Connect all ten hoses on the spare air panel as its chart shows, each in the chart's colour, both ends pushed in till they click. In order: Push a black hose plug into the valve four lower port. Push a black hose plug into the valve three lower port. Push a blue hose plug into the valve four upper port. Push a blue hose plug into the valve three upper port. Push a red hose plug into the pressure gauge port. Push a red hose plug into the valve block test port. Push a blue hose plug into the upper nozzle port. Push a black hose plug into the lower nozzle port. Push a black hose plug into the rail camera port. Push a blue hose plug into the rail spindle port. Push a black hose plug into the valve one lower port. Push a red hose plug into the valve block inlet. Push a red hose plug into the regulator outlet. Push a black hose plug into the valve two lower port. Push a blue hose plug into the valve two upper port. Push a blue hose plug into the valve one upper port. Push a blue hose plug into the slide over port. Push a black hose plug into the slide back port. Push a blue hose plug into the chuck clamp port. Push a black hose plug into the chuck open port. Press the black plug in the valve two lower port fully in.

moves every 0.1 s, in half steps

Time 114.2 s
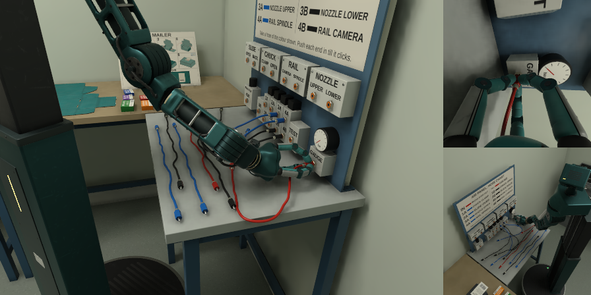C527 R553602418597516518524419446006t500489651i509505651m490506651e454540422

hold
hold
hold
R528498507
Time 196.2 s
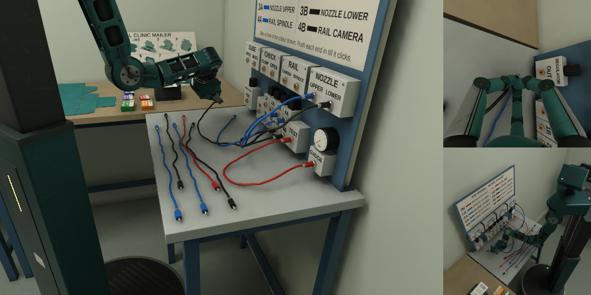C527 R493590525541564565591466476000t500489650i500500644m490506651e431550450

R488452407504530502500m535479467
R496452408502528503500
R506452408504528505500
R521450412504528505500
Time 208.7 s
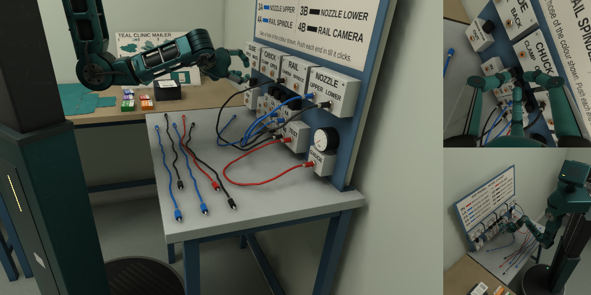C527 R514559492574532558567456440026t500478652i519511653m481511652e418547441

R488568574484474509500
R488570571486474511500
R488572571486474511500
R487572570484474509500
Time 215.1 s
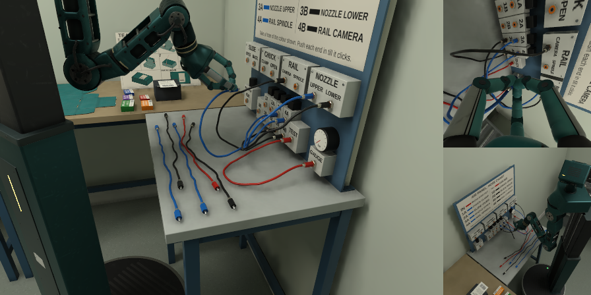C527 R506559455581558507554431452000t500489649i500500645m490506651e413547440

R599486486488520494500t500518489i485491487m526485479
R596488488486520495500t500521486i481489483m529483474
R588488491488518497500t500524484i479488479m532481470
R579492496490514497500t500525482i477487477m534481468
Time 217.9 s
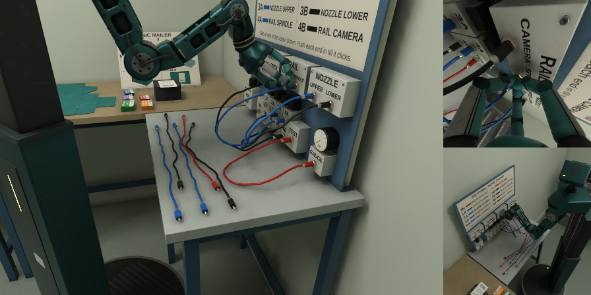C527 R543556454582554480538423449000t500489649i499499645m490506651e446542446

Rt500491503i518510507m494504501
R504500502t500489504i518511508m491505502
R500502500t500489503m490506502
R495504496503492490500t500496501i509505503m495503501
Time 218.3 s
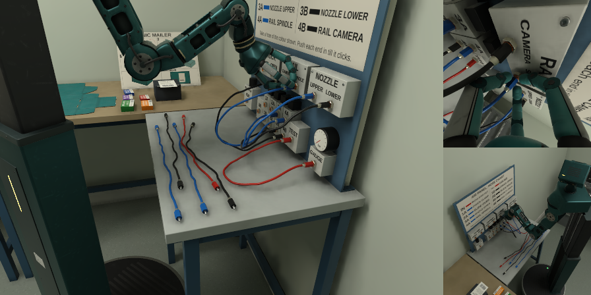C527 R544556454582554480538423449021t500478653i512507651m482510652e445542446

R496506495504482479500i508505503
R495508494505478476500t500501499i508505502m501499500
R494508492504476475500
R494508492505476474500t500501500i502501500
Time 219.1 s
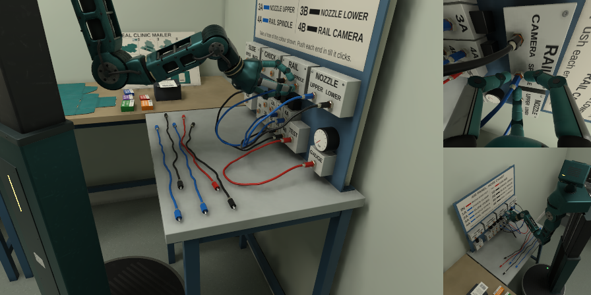C527 R542558452597523511525415454027t500479653i520511652m482511652e427546440

R495508494505480476500
R496504495504486485500
hold
hold
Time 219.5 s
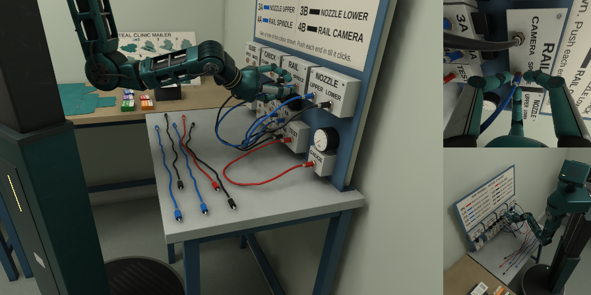C527 R542559451597512521520414454026t500479653i519511653m482511652e424547439

Rt500503500i497498500m502499500
Rt500505500i495497500m504498500
Rt500505500
Rt500505500i495497500m504498500
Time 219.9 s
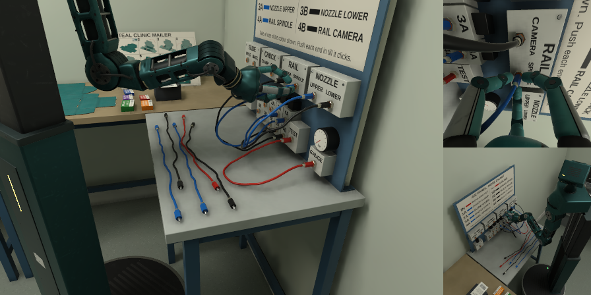C527 R541559451597512521521414454018t500483653i515509653m484509652e424547439

Rt500505500i495497500m504498500
Rt500505500i495497500m504498500
Rt500499500i495497500m504498500
Rt500501499i498499499m501500500
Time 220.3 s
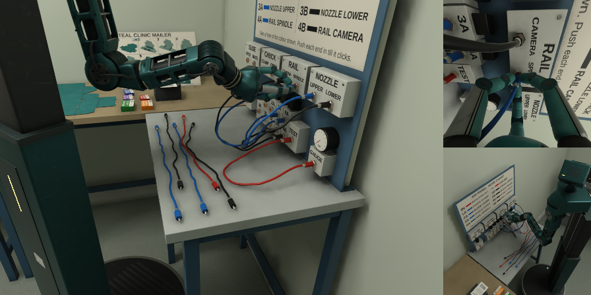C527 R541559451597512521521414454011t500486653i511507654m488507653e424547439

Rt500514493i483490489m516491490
Rt500527484i469482474m530483476
Rt500534476i461478461m538478463
Rt500528481i466481470m532481472
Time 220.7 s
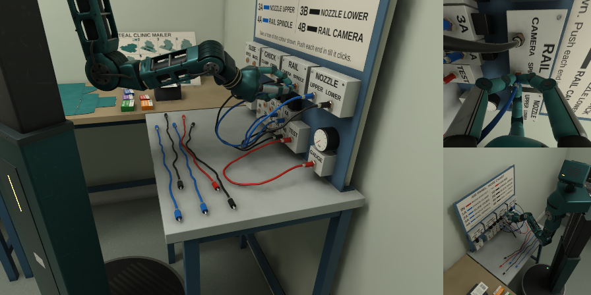C527 R542559451597512521521414454006t500489652i510505652m490506652e424547439

Rt500523486i471483477m527484479
hold
hold
R502502499502498499500
R504502499500496497500
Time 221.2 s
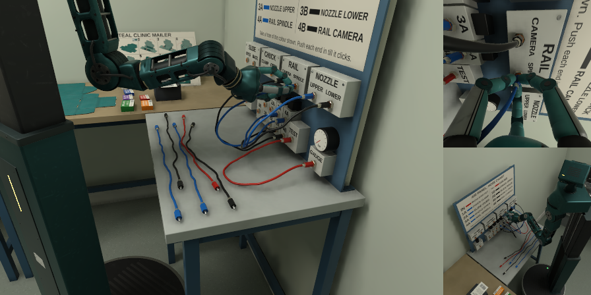C527 R542559451597512521520414454006t500488652i510506652m490506652e424547439

R511500502t500525484i469483474m529484476
R516500505t500528481i466481470m532482472
R525500506t500531479i463479466m535480468
R532500509t500532477i462479464m536480466
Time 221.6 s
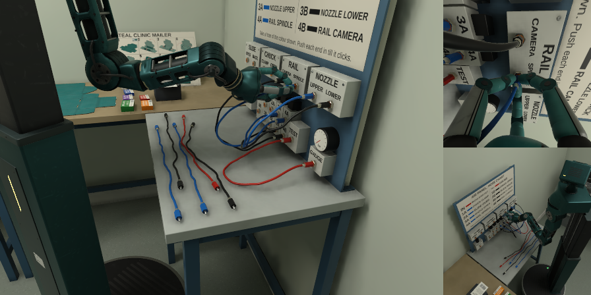C527 R542559452597511523520414454006t500489652i509505652m490506651e426547439

R536500508
R539500508i463478463
hold
hold
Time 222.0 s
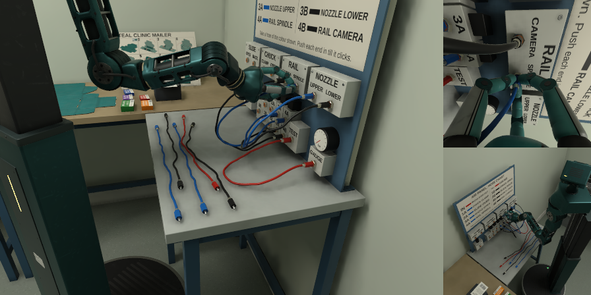C527 R543559452597511523521414454006t500489651i509505651m490506651e428546439

hold
hold
R521502504
R510502503
R502502499
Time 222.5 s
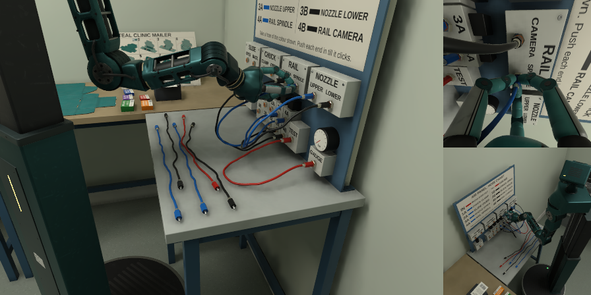C527 R543559452597511523520414454006t500489651i509505652m490506651e427546439

R496502498
R494502499
hold
hold
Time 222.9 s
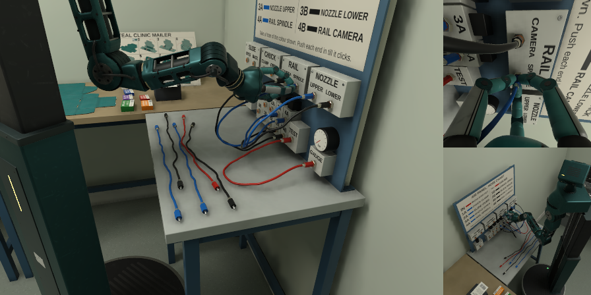C527 R543559452597511523520413454006t500489652i509505652m490506651e426547439

R497500500t500517490i478487485m521488486
R500500500t500501500i499500500m501500500
Rt500499500i501500500m499500500
R501500502t500499499i501500499
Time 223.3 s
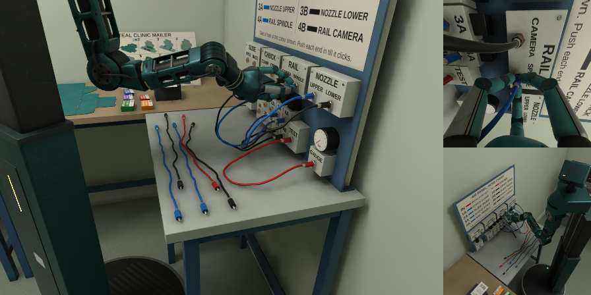C527 R543559452597511523520413454011t500486652i512507653m488507652e426547439

Rt500499499i501500499m499500499
R500500500t500498499i501501499m499501499
R482494496t500491500i508505500m492504500
R461486494i509505500m492505501
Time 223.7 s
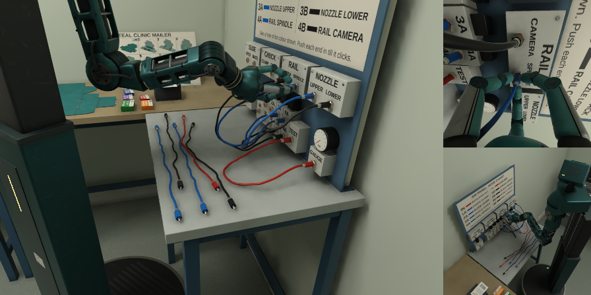C527 R541558451597511523520413454021t500481652i516509652m484509651e425547439

R440472493t500495501i506504501m495503501
R426460495501498502500
R418456507499490508500
R418466521498480517500i499499500m501500500
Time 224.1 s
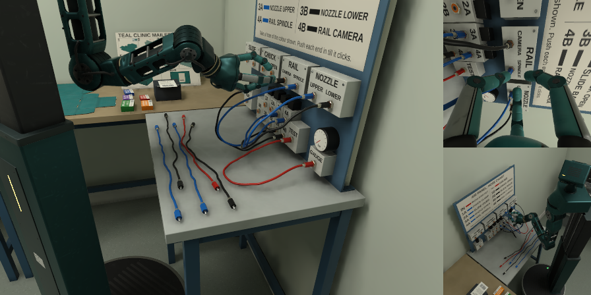C527 R525551452595515527526414456029t500478652i520512653m480511652e414547441

R426498541497474520500t500503499i495497498m504498499
R435534556497472522500t500501500i499499500m501500500
R438550567497470522500
R438554567497470522500
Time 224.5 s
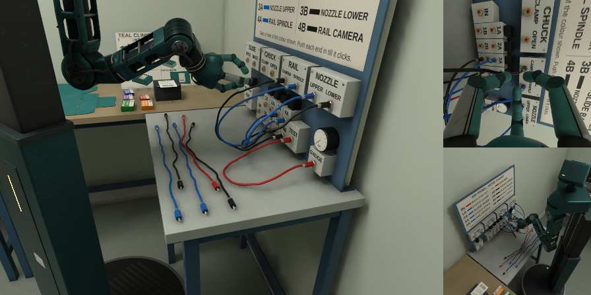C527 R511558464584530544547419465025t500479652i518511652m482511652e409547441

R437554562497472522500t500499500
R437556562498472524500
R438558561498472524500
R440560560497470522500
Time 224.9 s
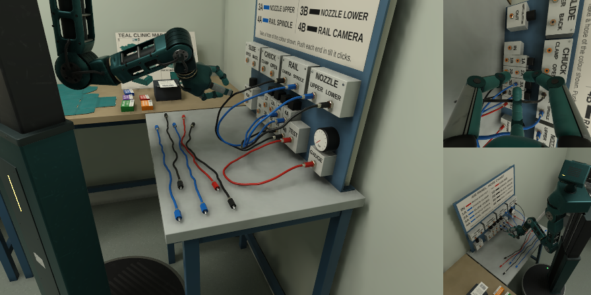C527 R497570477568544559566428478026t500478652i519511653m482511652e405547441

R442562559497470522500
R442562559497472522500
R442562559497472522500
R444564559495472524500
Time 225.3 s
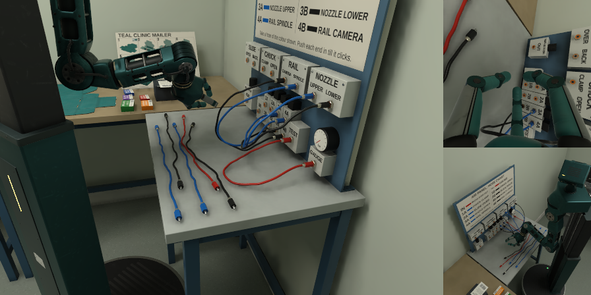C527 R484583490547555569579439494026t500478652i519511653m482511652e406547439

R444564559496472525500
R446562558498472524500
R451556554497472522500
R456550548498472521500
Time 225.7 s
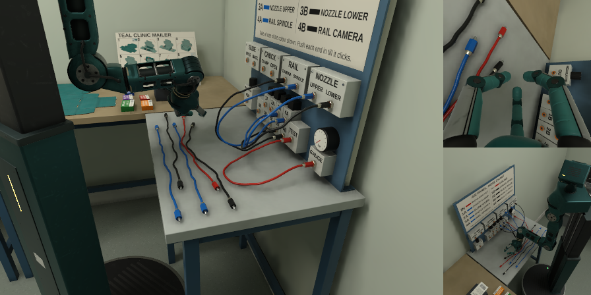C527 R473596502523562575587453512026t500478652i519511653m482511652e412547439

R463542540497476520500
R471534532498480514500
R484520519499488508500
hold
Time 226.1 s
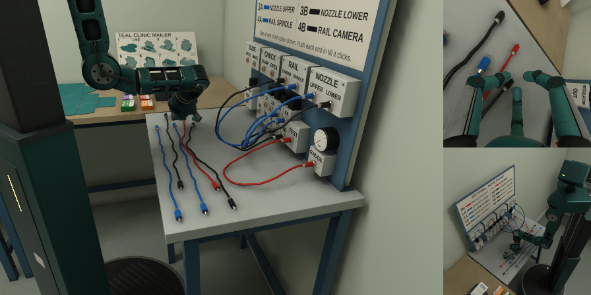C527 R467602508508564576589461523026t500478652i519511653m482511652e418547442

R498500501
hold
hold
hold
R512514499500502500500
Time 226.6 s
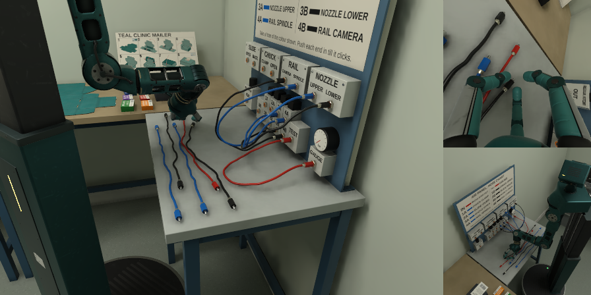C527 R467602508508564576589461523026t500478652i519511653m482511652e419547442

R522526499500504500500
R519530498
R509528498t500502500i497499500m501499500
R502520499t500505500i496497500m503498500
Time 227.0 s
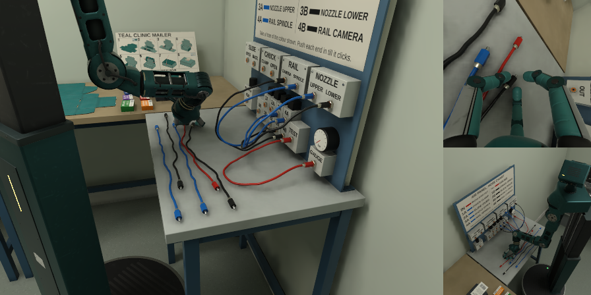C527 R470608508509564576590461521026t500478652i518511653m482511652e422547443

R500510500i495497500
R500504500t500505500m503498500
R498504501m503498500
R500506500t500505498i492495496m507496497
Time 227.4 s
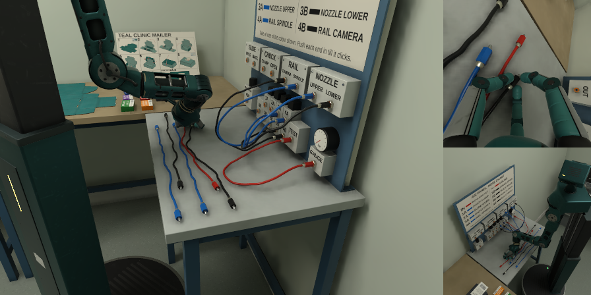C527 R470610508510564576590461521016t500484652i514508653m485509652e422547443

R500506500t500511494i485491491m514492492
R500506500t500509495i487493493m512493493
R500506500t500511494i490494493m515491491
R500508500t500520488i482490486m525485482
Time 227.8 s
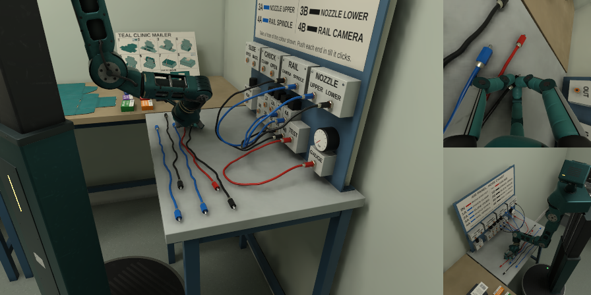C527 R470610508510564576590461521005t500487651i504502647m487507651e422547443

R500510500t500529480i473484473m535480469
hold
Ri474485475
Rt500526482
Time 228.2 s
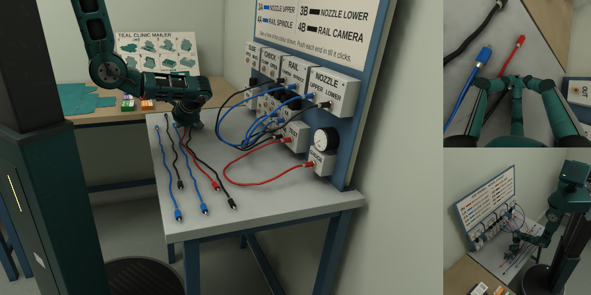C527 R470610508510563577589461521000t500489650i502501645m489506650e423547443

Ri475486477
hold
hold
R499508498
R499504498497502502500
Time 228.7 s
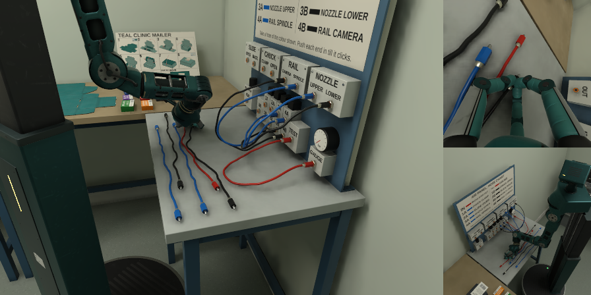C527 R470610508510563577589461521000t500489650i501501645m489506650e422547443

R499494498
R502480499498506501500
R509462496502518503500t500524485i479488480m531482472
R515452494505530506500t500519488i484491486m526485479
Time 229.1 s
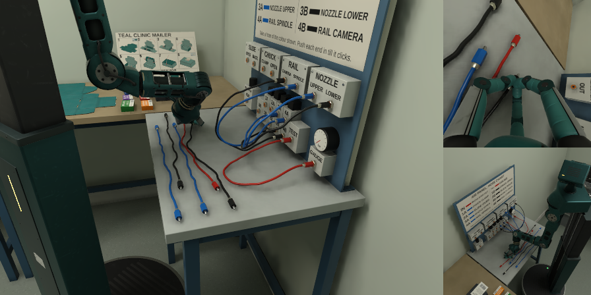C527 R471606508513564576591462516000t500489649i500500645m489506650e420547442

R527446490506536508500t500518489i486492488m524486481
R538444487505538506500
R549444486505538506500
R554448485506538508500t500521486i482490484m528484477
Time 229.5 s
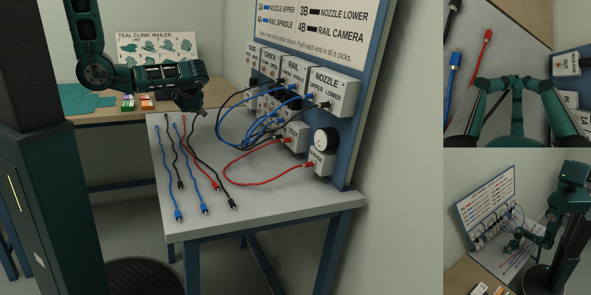C527 R479594505530563572594467490000t500489650i500500645m489506650e416547440

R560452483508540507500t500518489i485492488m524486481
R563458480506540505500
R564466479505538506500
R569474478505538506500
